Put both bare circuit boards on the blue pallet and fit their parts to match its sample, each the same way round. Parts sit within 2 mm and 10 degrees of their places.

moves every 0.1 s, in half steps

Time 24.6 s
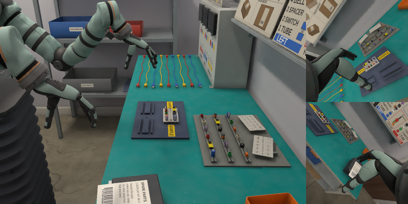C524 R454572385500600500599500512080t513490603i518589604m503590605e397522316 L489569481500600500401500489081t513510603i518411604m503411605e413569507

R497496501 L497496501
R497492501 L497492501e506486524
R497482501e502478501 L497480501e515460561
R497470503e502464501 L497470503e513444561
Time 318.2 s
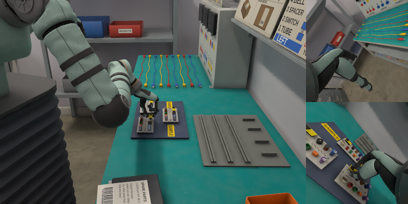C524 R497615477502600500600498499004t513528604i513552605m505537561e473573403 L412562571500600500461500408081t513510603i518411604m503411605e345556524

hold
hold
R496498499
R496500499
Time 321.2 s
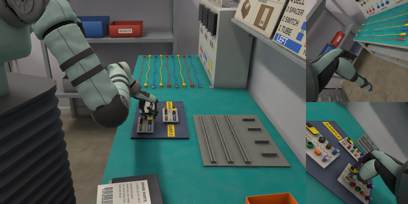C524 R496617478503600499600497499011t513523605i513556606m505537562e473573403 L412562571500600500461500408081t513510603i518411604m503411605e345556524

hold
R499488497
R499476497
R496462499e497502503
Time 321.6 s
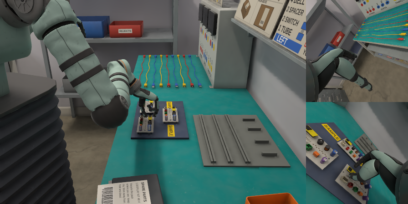C524 R496614478503600499600497499012t513522605i513556606m505537562e473573403 L412562571500600500461500408081t513510603i518411604m503411605e345556524

R493450502e493506508
R482436508e475518520
R467430513501502503500e457528535
R458434516
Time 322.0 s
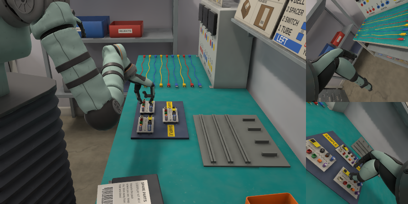C524 R492600480502600500600498498012t513522605i513556606m505537562e467577407 L412562571500600500461500408081t513510603i518411604m503411605e345556524

R453444516499500502500
R458454514499500502500
R466464511499500502500e438520545
R476476508e453514533
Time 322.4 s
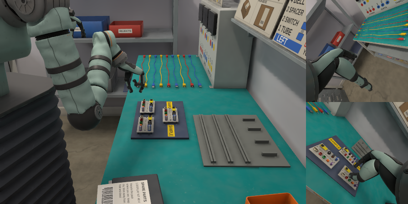C524 R483592483500600500600500499012t513522605i513556606m505537562e453582417 L412562571500600500461500408081t513510603i518411604m503411605e345556524

R485484505
R493490502500500500500
hold
hold
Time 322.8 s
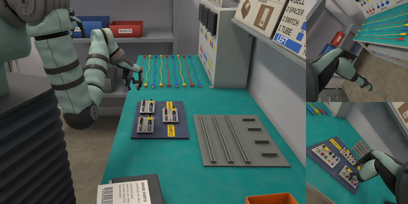C524 R482590483500600500600500499012t513522605i513556606m505537562e449583420 L412562571500600500461500408081t513510603i518411604m503411605e345556524

hold
hold
hold
hold
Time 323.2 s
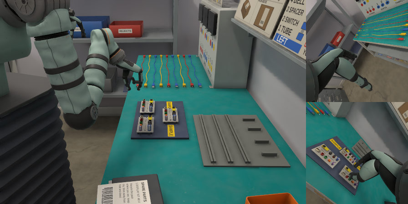C524 R482590483500600500600500499012t513522605i513556606m505537562e449583419 L412562571500600500461500408081t513510603i518411604m503411605e345556524

hold
hold
hold
hold
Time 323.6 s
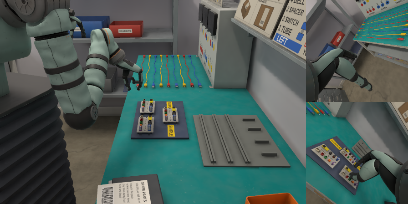C524 R482590483500600500600500499012t513522605i513556606m505537562e449583419 L412562571500600500461500408081t513510603i518411604m503411605e345556524

done
